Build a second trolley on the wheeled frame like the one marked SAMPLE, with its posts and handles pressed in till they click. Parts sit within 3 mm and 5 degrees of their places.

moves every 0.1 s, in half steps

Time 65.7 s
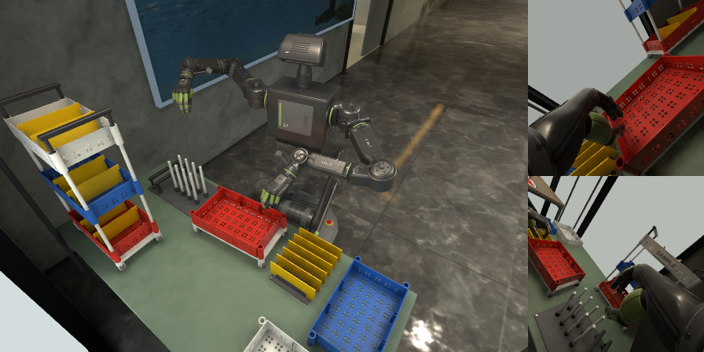C540 R408650548497592462493461408034t515522624i523571625m506572625r490540566l479539560e455637642 L500704448478596480570529565015t515468624i524439625m506438625r490460564l478460557e596658438

L594498417513488487500r500500502l501501502
L603508429513488487500
L608518440515486486500
L612528454515486486500l500500501e594482546
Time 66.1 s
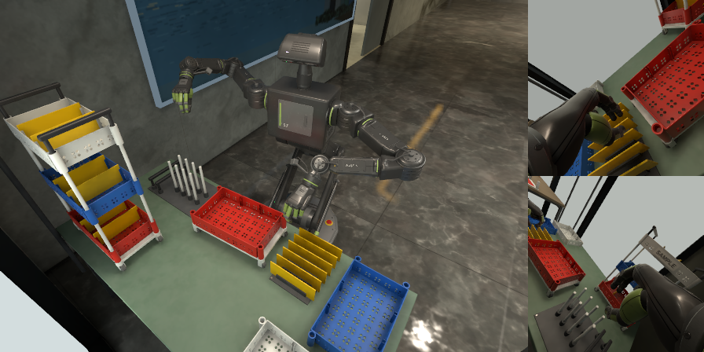C540 R407650548497592462492461408034t515522624i523571625m506572625r490540566l479539560e455637642 L522706433489599489566515574016t515468624i524438625m506438625r490460566l479461559e619652445

L611538466513488487500e584482549
L602550479509492491500
L587560491505494493500
L558566498
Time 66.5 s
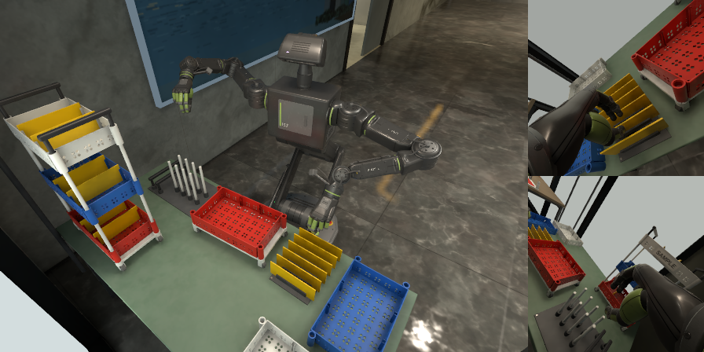C540 R408649548497592462493461408034t515522624i523571625m506572625r490540566l479539560e455637642 L544716429496600496561506579016t515468624i524438625m506438625r490460566l479461560e635651456

L528560501
L508538499
hold
hold
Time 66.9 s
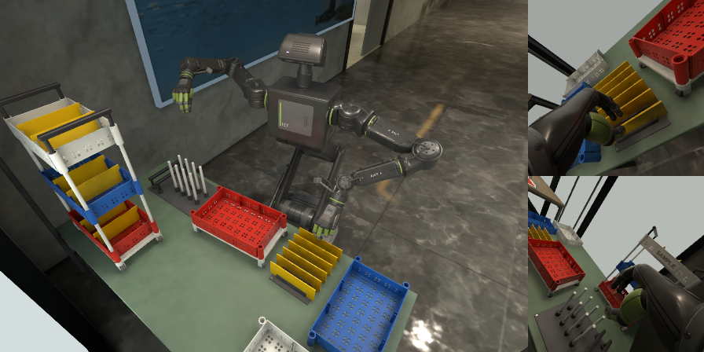C540 R408649548497592462493461408034t515522624i523571625m506572625r490540566l479539560e455637642 L547724429497600496561505579016t515468624i524438625m506438625r490460566l479461560e636653457

L500498500
L500502500
L500518498502500500500
L498534498502502500500
